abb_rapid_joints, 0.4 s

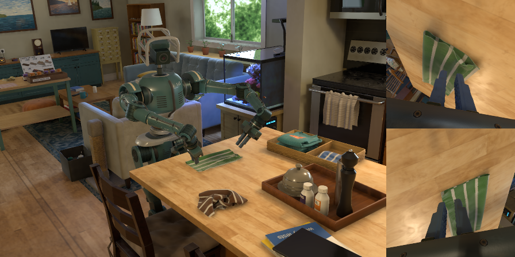R joints 95 24 -112 53 135 -85 -63, 543 -143 75, -33 38 -87, -94 0 35, 15. L joints 87 34 -99 60 133 -83 -65, 530 159 70, -30 -56 -77, 93 -1 -35, 15. Torso joints 459. Base. Camera 1942 -1122 843, -77 54 -33, 59 81 -5
T_ROB_R: MoveAbsJ [94.5,23.7,-112.0,53.3,134.7,-85.1,-63.5], vmax, fine, tool0;
T_ROB_R: g_MoveTo 14.8;
T_ROB_L: MoveAbsJ [86.7,33.9,-99.0,59.5,133.0,-83.3,-64.8], vmax, fine, tool0;
T_ROB_L: g_MoveTo 14.8;
Set_torso [459.0];
Set_base [0.0,0.0,0.0];

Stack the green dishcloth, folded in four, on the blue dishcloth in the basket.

T_ROB_R: MoveAbsJ [98.6,27.5,-111.8,61.1,131.1,-81.4,-61.2], vmax, fine, tool0;
T_ROB_L: MoveAbsJ [90.1,37.1,-98.6,65.5,128.9,-80.7,-63.7], vmax, fine, tool0;
Set_base [0.1,-0.1,0.0];
